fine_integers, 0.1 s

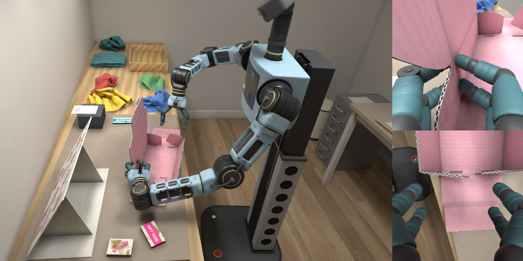R 402 -99 918, 11 32 -94, 99 -12 7, 87, tips 18 -52 131, 19 52 131, -19 52 131, -19 -52 131. L 542 131 859, 20 -96 -22, -98 -17 -14, 0, tips 19 3 124, 19 -9 129, -19 -5 127, -19 8 126. Base. Camera 403 1037 1669, -8 -82 -57, -100 4 8
40175,-9868,91812,-21912,-19613,-4402,8740,1850,-5167,13102,1857,5193,13127,-1857,5153,13110,-1857,-5213,13097,54168,13054,85945,14643,-13841,13192,0,1891,331,12438,1857,-876,12861,-1857,-502,12714,-1857,752,12589,0,0,0

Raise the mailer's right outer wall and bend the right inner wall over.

40938,-13406,92118,-19971,-17888,-6566,8766,1852,-5256,13092,1857,5160,13070,-1857,5184,13105,-1857,-5233,13110,54134,12858,84929,14651,-13791,13132,0,1808,-938,11666,1857,2356,10425,-1857,2396,10514,-1857,-2267,10537,-4,3,-1
